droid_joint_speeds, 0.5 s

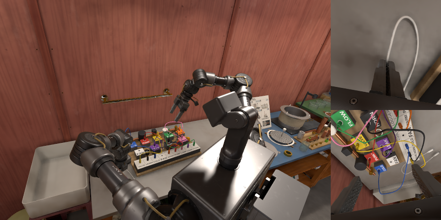R joints 125 52 -110 107 -66 24 91, 535 -292 307, 20 36 -91, -87 49 0, 87. L joints 97 7 -121 88 -59 -2 -7, 575 89 45, 18 0 -98, 4 -100 1, 3. Torso joints 720. Camera -86 460 922, 58 -63 -51, -70 -71 7

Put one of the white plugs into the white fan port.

[-0.03, 0.06, 0.05, 0.13, 0.15, -0.05, 0.07, 0.00, 0.17, 0.06, 0.26, 0.12, -0.28, 0.33, 0.55, 1.00, 0.002]
